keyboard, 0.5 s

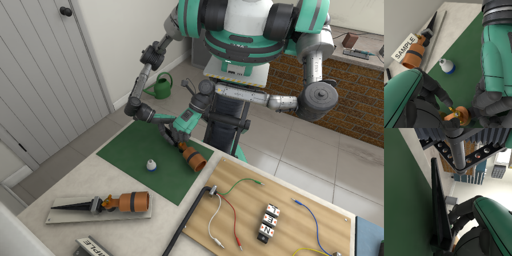R -48 638 540, 48 61 -63, 79 1 61, 27, tips 14 24 124, 23 66 125, 3 66 124, -10 43 56, -22 42 51. L -23 584 505, 0 100 0, 75 0 66, 9, tips 15 -30 124, 15 -63 125, 6 -44 74, -10 -40 66, -21 -39 60. Base. Camera 1481, 2 72 69, 100 -3 0

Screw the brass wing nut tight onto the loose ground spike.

R> x15 thumb -1 -1 0 index -1 -1 0 middle 0 -1 0 L> d1 f1 w1 q51 j1 x1
